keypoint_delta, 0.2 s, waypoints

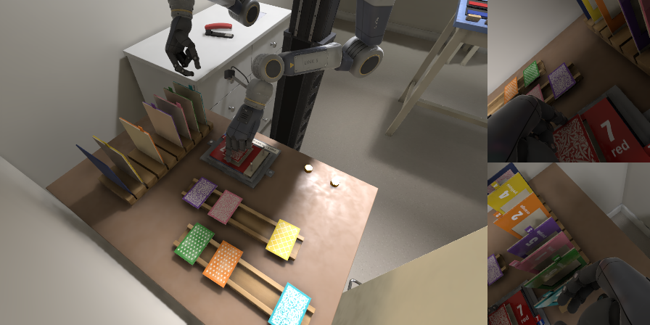R -146 371 634, 57 60 -56, -79 59 -17, 16, tips 15 31 124, 24 63 125, 6 62 125, -10 41 66, -21 38 59. L -11 523 461, 0 100 0, 54 0 84, 57, tips 15 2 124, 15 -97 126, 6 -43 68, -10 -41 61, -22 -40 55. Base. Camera 571, 1 79 61, 100 -1 0

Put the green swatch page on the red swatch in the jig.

R465485481508520536499511513t500500500i500500500m500500500r500500500l501500500 L500500500498500496503500504t500497500i500502501m500500501r500501500l500501500
